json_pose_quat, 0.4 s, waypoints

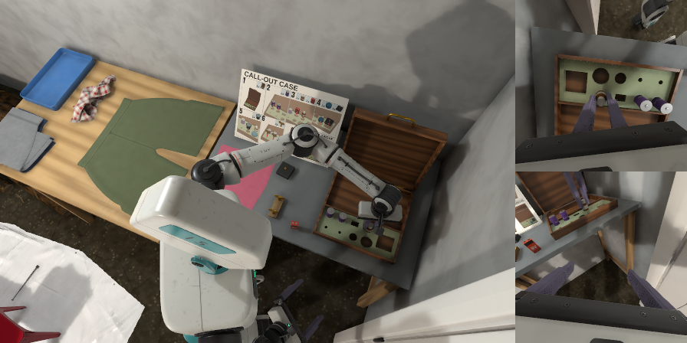R 300 -82 809, 65 51 -56, 36 -86 -37, 128. L 557 128 868, 0 -1 -100, -96 27 0, 25. Base. Camera 208 -226 2114, -1 46 -89, 99 -13 -8
{"right": {"position": [0.300, -0.082, 0.809], "rotation": [0.250, -0.879, -0.093, -0.394], "gripper": 0.128}, "left": {"position": [0.557, 0.128, 0.868], "rotation": [0.003, 0.603, -0.798, 0.002], "gripper": 0.025}, "base": [0.000, 0.000, 0.000]}

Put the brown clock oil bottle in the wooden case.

{"left": {"position": [0.557, 0.128, 0.863], "rotation": [0.003, 0.603, -0.798, 0.001], "gripper": 0.038}}
